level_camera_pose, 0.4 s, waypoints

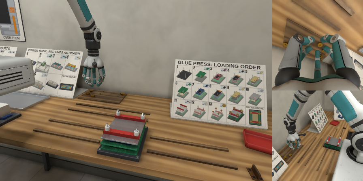R -219 248 835, 0 100 0, -80 1 60, 37, tips 0 -27 146, 25 -8 146, 16 21 146, -16 21 146, -25 -8 147. Base. Camera 361, 1 32 95, 100 -4 0
R445562459500600500420501560037t500500500i500500500m500500500r500500500l500500500 B500500500

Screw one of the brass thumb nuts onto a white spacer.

R438574472500600500422500562037t500501500
